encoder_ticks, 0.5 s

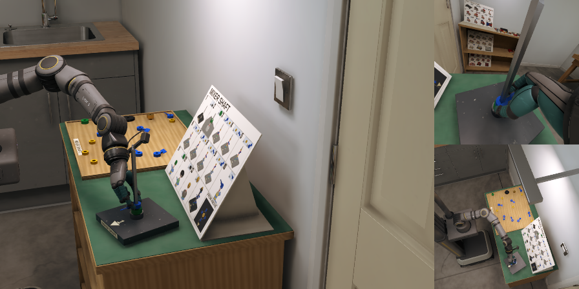R joints 1 71 -67 79 39 31 81, 448 -464 63, 40 -29 -87, -59 -81 0, 14, tips 13 20 105, 13 55 106, 6 37 58. Torso joints 506. Base. Camera 212 -1771 760, 30 87 -38, 94 -33 0
2064,2859,1281,2952,2489,2400,2973,14,13,20,105,13,55,106,6,37,58,506,0,0,2048

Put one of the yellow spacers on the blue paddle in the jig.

1919,2743,1234,3167,2468,2354,2927,32,13,8,105,13,69,105,6,37,60,506,0,0,2048
